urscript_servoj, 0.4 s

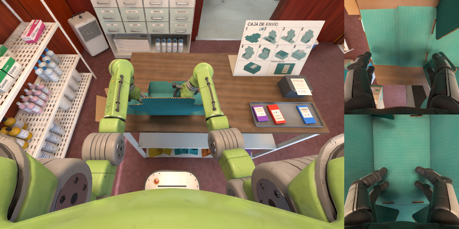R joints -8 -4 59 43 62 -116 49, 531 -31 25, 0 40 -92, 100 0 0, 60, tips 18 -38 147, 18 38 147, -18 38 146, -18 -39 146. L joints 0 -18 87 29 43 -124 133, 495 199 47, -3 0 -100, -1 -100 0, 126, tips 18 75 147, 18 -74 147, -18 -74 147, -18 70 148. Torso joints 714. Base. Head 0 63. Camera 92 1 720, 46 0 -89, 0 -100 0
servoj([-0.1417, -0.0630, 1.0331, 0.7449, 1.0842, -2.0192, 0.8591]) # right
rq_move(134) # right
set_thumb([0.018, -0.038, 0.147]) # right
set_index([0.018, 0.038, 0.147]) # right
set_middle([-0.018, 0.038, 0.146]) # right
set_ring([-0.018, -0.039, 0.146]) # right
servoj([0.0001, -0.3149, 1.5115, 0.5120, 0.7537, -2.1693, 2.3187]) # left
rq_move(0) # left
set_thumb([0.018, 0.075, 0.147]) # left
set_index([0.018, -0.074, 0.147]) # left
set_middle([-0.018, -0.074, 0.147]) # left
set_ring([-0.018, 0.070, 0.148]) # left
set_torso([0.714])
set_base([0.000, 0.000, 0.0000])
set_head([0.0001, 1.0980])

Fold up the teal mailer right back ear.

servoj([-0.1383, -0.0658, 1.0019, 0.7496, 1.0699, -1.9828, 0.8262]) # right
set_thumb([0.018, -0.039, 0.147]) # right
set_middle([-0.018, 0.044, 0.147]) # right
set_ring([-0.018, -0.036, 0.148]) # right
servoj([-0.0975, -0.4241, 1.5374, 0.5766, 0.7065, -2.0856, 2.3764]) # left
set_thumb([0.018, 0.074, 0.147]) # left
set_index([0.018, -0.073, 0.147]) # left
set_ring([-0.018, 0.076, 0.146]) # left
set_torso([0.713])
set_base([0.000, 0.000, -0.0003])
